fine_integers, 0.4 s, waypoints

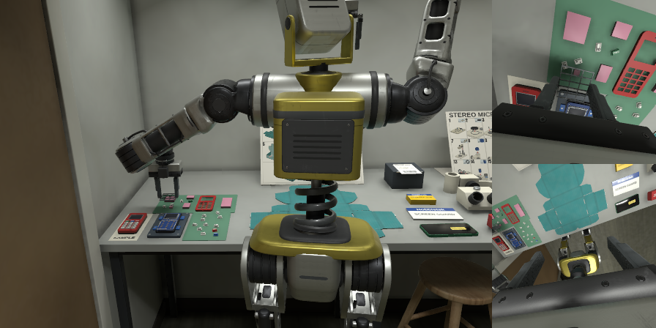R 338 -47 554, 0 0 -100, 0 -100 0, 110. L 363 517 59, 0 0 -100, 14 -99 0, 51. Base. Camera -869 4 589, 94 17 -31, 17 -98 -3
33794,-4704,55435,-31396,12,11,11000,36305,51696,5931,-31336,-2134,-60,5142,0,0,0

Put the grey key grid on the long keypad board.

33800,-4745,55427,-31399,9,-3,11000,26653,48425,5645,-31476,-2028,159,4815,5,-2,-1
